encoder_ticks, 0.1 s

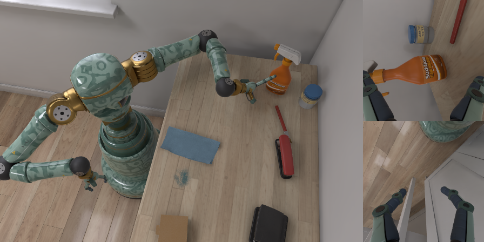R joints 44 76 -57 144 57 -83 -24, 280 -208 730, 15 0 -99, 0 100 0, 50, tips 0 -31 97, 0 30 97. L joints 114 87 -97 115 23 -97 86, 396 498 963, 34 87 -35, -14 -32 -94, 83, tips 0 72 80, 0 -73 80. Torso joints 227. Camera 749 -55 1829, -42 22 -88, 54 84 -5
2550,2913,1394,3689,2699,1105,1774,50,0,-31,97,0,30,97,3345,3043,940,3352,2312,940,3024,83,0,72,80,0,-73,80,227

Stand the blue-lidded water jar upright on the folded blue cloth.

2550,2913,1394,3689,2699,1105,1774,50,0,-31,97,0,31,97,3358,3019,961,3326,2328,929,3017,83,0,62,89,0,-61,89,227
